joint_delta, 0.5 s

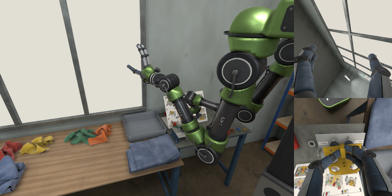R joints -19 8 88 -32 -112 -62, 492 -126 185, 8 6 -99, 27 96 8, 6, tips 0 -12 144, 12 11 146, -12 11 146. L joints 12 0 144 0 -56 0, 559 331 739, 77 16 62, 60 13 -79, 126, tips 0 75 145, 12 -74 147, -12 -74 147. Torso joints 838. Base. Camera -144 757 924, 73 -52 -45, -58 -81 -1

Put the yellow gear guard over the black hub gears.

R497500502500497502494t500516493i500484493m500486494 L506499501507501497500i500500500m500500500 B498510500
